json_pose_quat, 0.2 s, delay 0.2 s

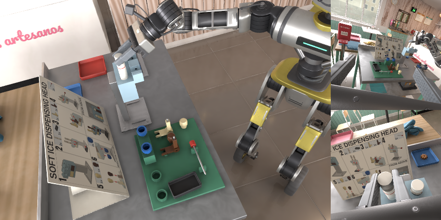R 558 -440 321, 73 -46 -51, -53 -85 -1, 25. L 347 339 395, 59 -80 -7, -80 -60 8, 110. Camera 895 131 833, -41 -48 -78, -66 75 -11
{"right": {"position": [0.558, -0.440, 0.321], "rotation": [0.135, 0.834, -0.243, 0.477], "gripper": 0.025}, "left": {"position": [0.347, 0.339, 0.395], "rotation": [0.332, 0.664, -0.303, 0.598], "gripper": 0.110}}

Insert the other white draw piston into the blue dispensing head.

{"right": {"position": [0.561, -0.441, 0.267], "rotation": [0.133, 0.841, -0.243, 0.465], "gripper": 0.000}, "left": {"position": [0.348, 0.338, 0.395], "rotation": [0.331, 0.665, -0.302, 0.597]}}
